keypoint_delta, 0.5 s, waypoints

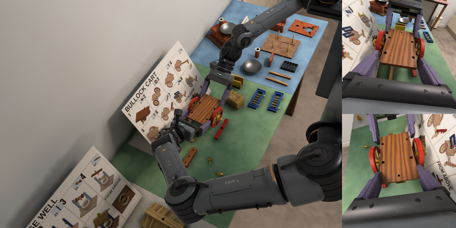R 42 1111 920, -43 64 -63, -83 0 56, 84. L -27 1109 820, 52 41 75, 82 0 -57, 94. Base. Camera 1234, -9 79 61, 99 12 0

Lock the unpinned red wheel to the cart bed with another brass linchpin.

R500500500492499506508499495 L504503506 B500500500
